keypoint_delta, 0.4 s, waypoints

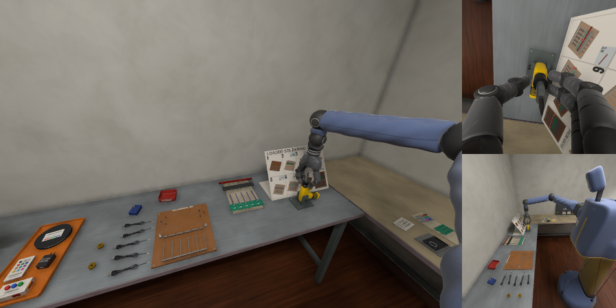R 416 571 763, -1 100 0, -41 0 91, 32, tips 0 -28 177, 15 27 178, -15 27 178. Base. Head -16 27. Camera 1524, 0 46 89, 100 0 0

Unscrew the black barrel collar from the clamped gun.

R498501500459499500541499502t500500500i500501500m500500500 B500500500
